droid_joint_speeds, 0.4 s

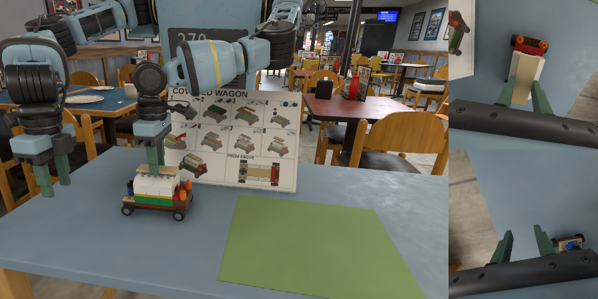R joints 84 28 -85 60 -104 76 -54, 585 -250 115, 1 -1 -100, -100 5 -1, 40. L joints 86 -4 -95 63 -106 79 -24, 475 -70 120, 0 0 -100, 100 -5 0, 31. Torso joints 486. Base. Camera 1044 137 401, -92 -7 -37, -9 100 2

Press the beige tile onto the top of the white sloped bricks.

[0.00, 0.00, 0.00, 0.00, 0.00, 0.00, 0.00, 0.64, -0.02, -0.02, 0.00, -0.04, 0.00, -0.03, 0.00, 0.82, 0.000, 0.000, 0.000, 0.000]
